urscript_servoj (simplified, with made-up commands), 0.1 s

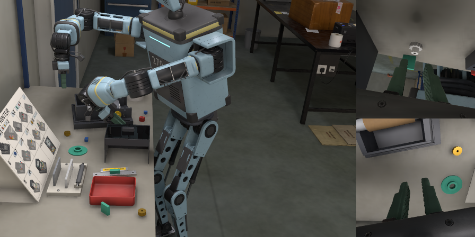R joints 111 42 -99 96 94 -85 -110, 499 -222 199, 0 0 -100, 27 96 0, 21. L joints 94 -2 -112 71 117 -100 40, 324 28 65, -61 37 -70, -52 -86 1, 26. Torso joints 488. Base. Camera 1130 1573 959, -53 -73 -44, -83 56 7
right: servoj([1.9331, 0.7318, -1.7288, 1.6836, 1.6431, -1.4768, -1.9215])
right: rq_move(206)
left: servoj([1.6385, -0.0268, -1.9559, 1.2425, 2.0423, -1.7519, 0.7045])
left: rq_move(194)
set_torso([0.488])
set_base([0.000, 0.000, 0.0000])

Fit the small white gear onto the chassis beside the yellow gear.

left: servoj([1.6348, -0.0212, -1.9581, 1.2527, 2.0385, -1.7454, 0.7085])
set_base([0.000, 0.000, -0.0001])
